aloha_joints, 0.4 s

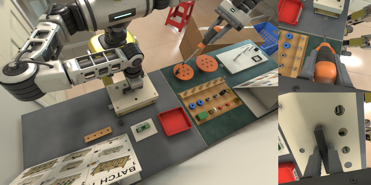R joints 100 31 -97 122 -84 83 6, 329 -69 916, 0 0 -100, -100 9 0, 13. L joints 96 75 -67 108 127 -100 -51, 350 271 1086, -4 -49 -87, -100 8 0, 29. Torso joints 359. Base. Camera 607 -212 1451, -40 26 -88, 48 88 5
[1.680, 1.317, -1.161, 1.882, 2.220, -1.747, -0.885, 0.26, 1.738, 0.533, -1.698, 2.131, -1.469, 1.455, 0.102, 0.12, 0.359, 0.000, 0.000, 0.000]

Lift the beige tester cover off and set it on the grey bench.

[1.684, 1.315, -1.159, 1.879, 2.222, -1.751, -0.882, 0.01, 1.782, 0.806, -1.690, 2.256, -1.432, 1.502, -0.045, 0.00, 0.357, 0.000, 0.000, 0.000]
